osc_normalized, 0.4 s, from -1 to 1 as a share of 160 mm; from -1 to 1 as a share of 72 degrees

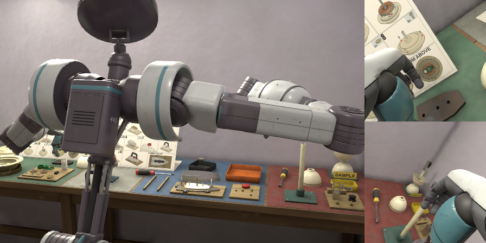R 585 -426 334, 28 -12 -95, 81 -51 30, 61, tips 21 17 153, 34 99 154, 9 99 154. L 755 780 65, -1 0 -100, -99 -10 1, 39, tips 22 -17 145, 22 -99 146, 9 -54 93. Base. Camera -988 -625 677, 92 35 -20, 36 -93 0

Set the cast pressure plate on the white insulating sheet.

[0.000, 0.000, 0.000, 0.000, 0.000, 0.000, -0.03, 0.000, 0.000, 0.000, 0.000, 0.000, 0.000, 0.000, 0.000, 0.000, 0.004, 0.004, -0.031, 0.000, 0.000, 0.000, 0.34, 0.000, 0.000, 0.000, 0.000, 0.000, 0.000, 0.000, 0.000, 0.000, 0.000, 0.000, 0.000]
